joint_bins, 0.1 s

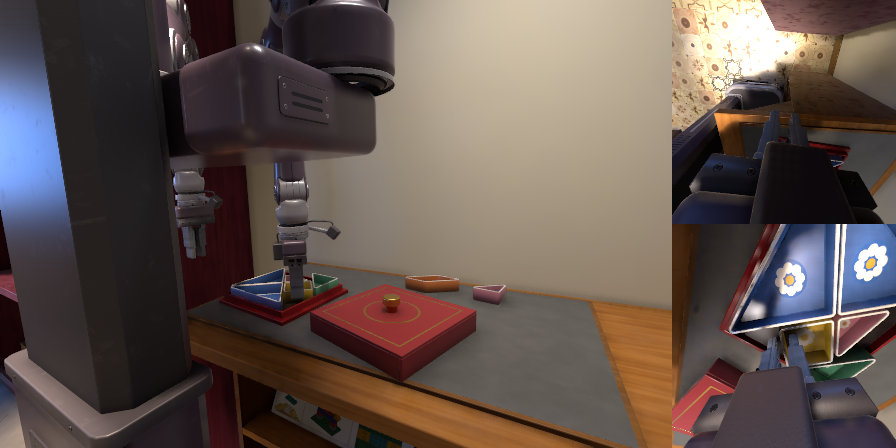R joints -52 61 32 90 4 -4 -82, 255 60 46, 0 0 -100, 77 63 0, 16. L joints 47 42 43 112 1 -16 36, 214 358 116, 0 0 -100, 99 -10 0, 16. Torso joints 886. Base. Camera -289 -400 300, 83 53 -15, 54 -84 -4

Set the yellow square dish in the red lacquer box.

128 128 128 128 128 128 128 43 128 128 128 128 128 128 128 43 128 128 128 128
